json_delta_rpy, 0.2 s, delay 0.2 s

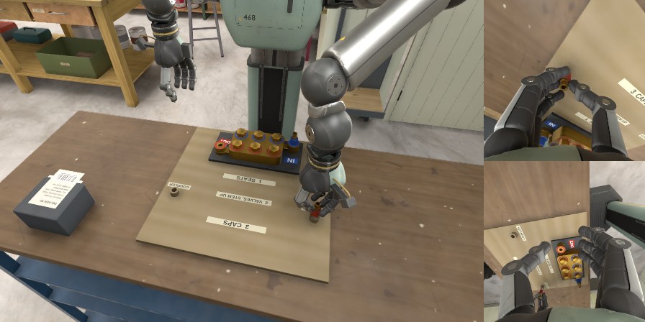R 390 -198 207, -2 1 -100, -100 9 2, 45, tips 0 -32 145, 23 30 147, 0 31 147, -23 30 147. L 594 207 75, -5 8 -100, 53 -84 -9, 12, tips 0 16 145, 23 -2 146, 0 -14 146, -23 -5 147. Base. Camera 1013 140 618, -68 -18 -71, -24 97 -2

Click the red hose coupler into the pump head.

{"right": {"position": {"x": 0.9, "y": -14.0, "z": -13.0}, "rotation": {"roll": -0.1, "pitch": -0.2, "yaw": 1.0}}, "left": {"position": {"x": -19.5, "y": -33.8, "z": 21.9}, "rotation": {"roll": 0.0, "pitch": 0.3, "yaw": 0.8}, "grip": 0.00}}
